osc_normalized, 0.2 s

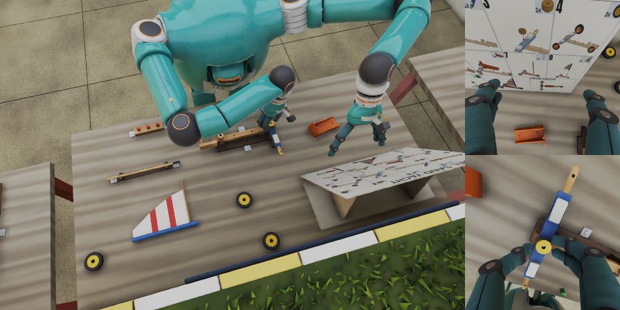R 339 98 878, 1 0 -100, 43 -90 0, 29, tips 0 -24 146, 12 23 146, -12 23 147. L 543 270 1006, 42 0 -91, 0 -100 0, 126, tips 0 75 145, 12 -74 147, -12 -74 147. Base. Camera 769 -159 1715, -38 10 -92, 26 96 0

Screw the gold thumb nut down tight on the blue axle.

[-0.004, -0.002, 0.000, 0.005, 0.003, 0.663, 0.54, 0.000, 0.000, 0.000, 0.000, 0.000, 0.000, 0.000, 0.000, 0.000, 0.000, 0.000, 0.000, 0.000, 0.000, 0.000, -1.00, 0.000, 0.000, 0.000, 0.000, 0.000, 0.000, 0.000, 0.000, 0.000, 0.000, 0.000, 0.000]
